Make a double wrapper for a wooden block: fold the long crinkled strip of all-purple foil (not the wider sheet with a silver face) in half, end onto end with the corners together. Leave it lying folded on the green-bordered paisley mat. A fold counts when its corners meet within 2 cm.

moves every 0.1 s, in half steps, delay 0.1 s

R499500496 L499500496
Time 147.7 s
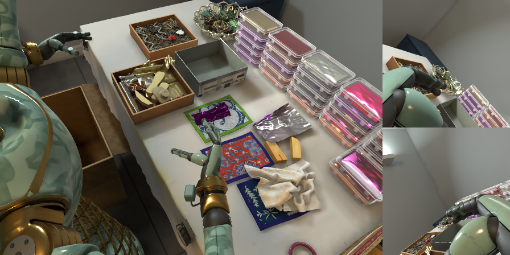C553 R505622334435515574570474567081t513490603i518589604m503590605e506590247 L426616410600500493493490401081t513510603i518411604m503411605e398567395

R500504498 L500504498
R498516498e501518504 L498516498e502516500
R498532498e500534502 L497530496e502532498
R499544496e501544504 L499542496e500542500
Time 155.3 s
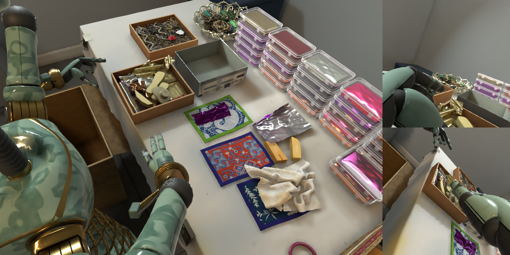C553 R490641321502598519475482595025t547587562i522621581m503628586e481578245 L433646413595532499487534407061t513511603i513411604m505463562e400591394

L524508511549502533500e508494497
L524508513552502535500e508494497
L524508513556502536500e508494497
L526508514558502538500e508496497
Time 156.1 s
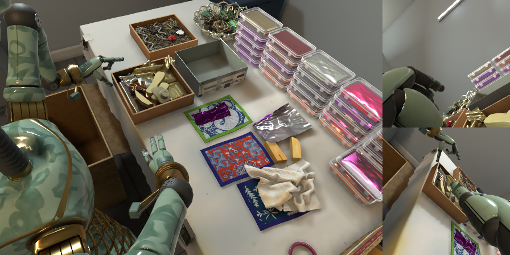C553 R490640321502598519475482595025t547587562i522621581m503628586e481578245 L444650422566563541450577461061t513511603i513411604m505463562e404588392

L531496516568504546500e509490493
L530492514568504548500e509490493
L532488511568504548500e511490492
L534486509568506548500e511492492
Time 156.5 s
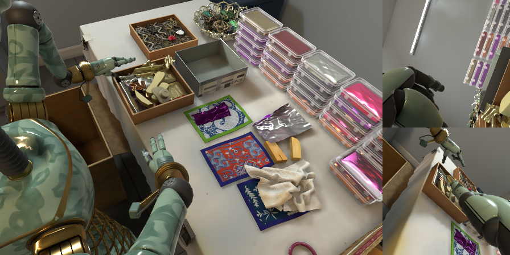C553 R490640321502598519475482595025t547587562i522621581m503628586e482578245 L451648427545555570423564500061t513511603i513411604m505463562e406585390

L533482505570508550500e511492492
L535478503570508550500e511490492
L536476499570508550500e511492492
L538474494570510550500e511492490
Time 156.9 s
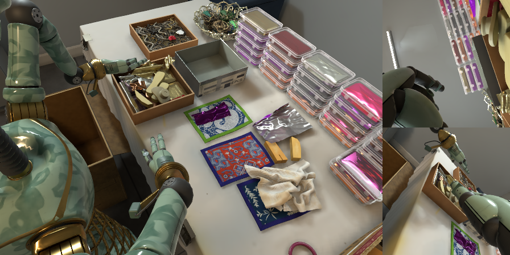C553 R490640321502598519475482595025t547587562i522621581m503628586e482578245 L459644429534527590407523528061t513511603i513411604m505463562e408583388

L539472490570512550500e511492490
L541472488568514550500e513490490
L543474488567514555500e514488488
L547478489563512559500e520486483
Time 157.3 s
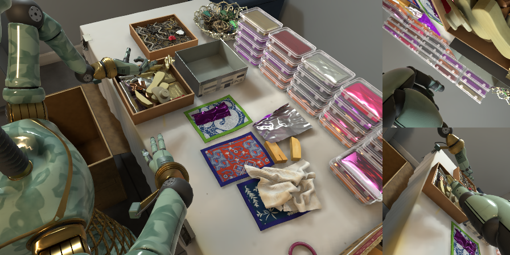C553 R490640321502598519475482595025t547587562i522621581m503628586e481578245 L468637427539492592412469535061t513511603i513411604m505463562e410581385

L550488495551508567500e532480471
L546504499522500567500e543476461
L538516494490492552500e548478456
L532524483465484536500e550484456
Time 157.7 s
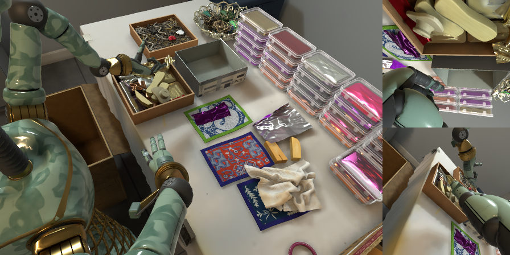C553 R490640321502598519475482595025t547587562i522621581m503628586e481578245 L479636427548489587440424524061t513511603i513411604m505463562e419576377

L534526469451480522500e549492460
L540526454443482511500
L546522443440488503500
L551518436439492501500
